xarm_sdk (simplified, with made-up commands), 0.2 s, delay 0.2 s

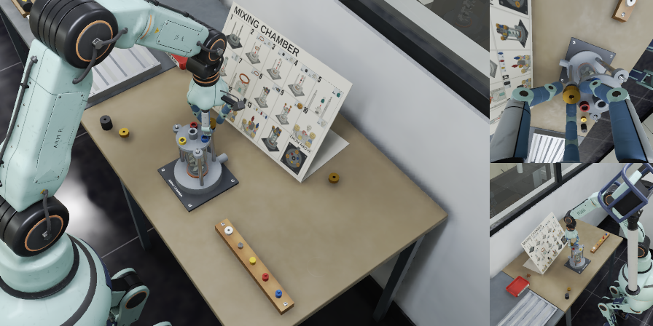R 426 104 188, -1 0 -100, -98 20 1, 31, tips 0 -23 146, 21 11 147, -21 12 147. Base. Camera -9 -684 1235, 33 49 -81, 82 -57 -1
arm.set_servo_cartesian([425.6, 104.0, 187.7, 179.7, -0.2, -101.7])
arm.set_gripper_position(187)
arm.move_thumb(0.0, -23.4, 146.3)
arm.move_index(20.7, 11.3, 146.6)
arm.move_middle(-20.6, 12.0, 146.8)
base.move(0.0, 0.0, 0.0)

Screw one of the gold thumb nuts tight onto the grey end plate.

arm.set_servo_cartesian([425.6, 104.1, 187.5, 179.8, 0.1, -87.8])
arm.set_gripper_position(52)
arm.move_thumb(0.0, -16.6, 147.3)
arm.move_index(17.5, 10.3, 146.7)
arm.move_middle(-12.6, 7.2, 147.0)
base.move(-0.1, -0.2, 0.0)
